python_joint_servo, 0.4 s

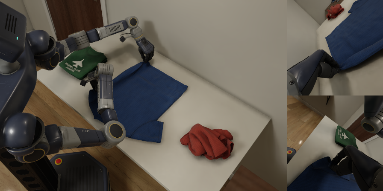R joints -22 63 -69 74 77 -70 -33, 262 258 869, 1 -1 -100, -49 87 -2, 0, tips 15 36 124, 21 51 126, 6 51 126, -13 47 122, -28 49 110. L joints 61 68 -62 45 90 -79 -76, 554 467 844, 4 4 -100, -64 77 0, 0, tips 16 -40 125, 21 -53 126, 5 -46 124, -13 -47 122, -28 -49 109. Torso joints 534. Base. Camera 389 -673 1897, 9 63 -77, 99 -13 0
right.servo_j([-0.390, 1.108, -1.203, 1.285, 1.346, -1.214, -0.579])
right.gripper.move(0.000)
right.move_thumb(0.015, 0.036, 0.124)
right.move_index(0.021, 0.051, 0.126)
right.move_middle(0.006, 0.051, 0.126)
right.move_ring(-0.013, 0.047, 0.122)
right.move_little(-0.028, 0.049, 0.110)
left.servo_j([1.059, 1.185, -1.089, 0.785, 1.566, -1.372, -1.325])
left.gripper.move(0.000)
left.move_thumb(0.016, -0.040, 0.125)
left.move_index(0.021, -0.053, 0.126)
left.move_middle(0.005, -0.046, 0.124)
left.move_ring(-0.013, -0.047, 0.122)
left.move_little(-0.028, -0.049, 0.109)
torso.move(0.534)
base.move(0.000, 0.000, 0.000)

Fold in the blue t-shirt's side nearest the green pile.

right.servo_j([-0.324, 1.124, -1.179, 1.325, 1.383, -1.278, -0.614])
right.move_thumb(0.020, 0.071, 0.107)
right.move_index(0.019, 0.029, 0.115)
right.move_middle(0.005, 0.041, 0.120)
left.servo_j([1.034, 1.200, -1.082, 0.795, 1.562, -1.373, -1.286])
left.move_thumb(0.020, -0.076, 0.105)
left.move_index(0.019, -0.029, 0.115)
left.move_middle(0.005, -0.039, 0.120)
left.move_ring(-0.013, -0.048, 0.122)
left.move_little(-0.028, -0.048, 0.109)
